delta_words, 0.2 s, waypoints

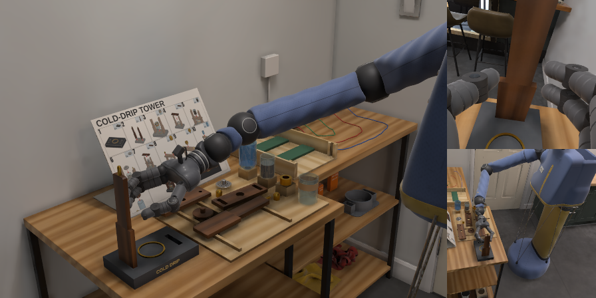R -212 611 1107, -70 26 -67, -71 -12 69, 51, tips 0 -38 177, 15 36 178, -15 36 178. Camera 1560, -1 39 92, 100 2 0

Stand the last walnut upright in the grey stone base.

R right 24 away 21 tipaway 13 ccw 4 tipleft 5 close 1t500500500i500500500m500500500
